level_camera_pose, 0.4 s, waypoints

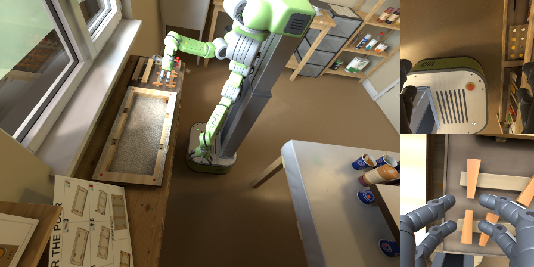R -122 776 940, -21 98 -2, -7 1 100, 27, tips 18 -21 146, 18 22 147, -18 21 146, -18 -22 147. L 152 1064 524, 0 100 0, -99 0 16, 126, tips 18 74 147, 18 -74 147, -18 -74 147, -18 74 147. Base. Camera 1636, 12 82 56, 99 -14 0
R469694485479598498493501600027t500500500i500500500m500500500r500500500 L538766381500600500401500516126t500500500i500500500m500500500r500500500 B500500500

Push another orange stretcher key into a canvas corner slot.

R470698497476597507526500597027t500500499m500499500
